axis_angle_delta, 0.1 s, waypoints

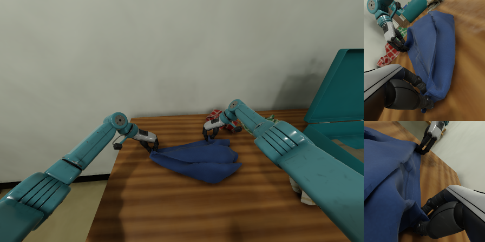R 679 -206 17, 1 0 -100, 30 95 0, 0, tips 16 40 125, 24 55 125, 4 50 127. L 623 100 17, 1 -1 -100, -20 98 -1, 0, tips 17 -46 125, 25 -60 126, 3 -54 126. Base. Head -6 37. Camera 197 -9 515, 79 -8 -60, -10 -99 0

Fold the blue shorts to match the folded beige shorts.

right position: 0.1 -0.1 -0.2; rotation: -0.13 0.99 0.07 0.6; gripper: 0.0; thumb: 0.3 3.3 -1.6; index: -0.4 -1.7 -0.8; middle: 0.1 -1.3 -0.7
left position: 0.0 0.1 -0.5; rotation: -0.04 0.88 0.48 1.0; thumb: 0.2 -3.3 -1.5; index: -0.4 2.1 -0.9; middle: 0.2 1.2 -0.7
base: 0.0 -0.1 0.0
head: 0.7 -1.0
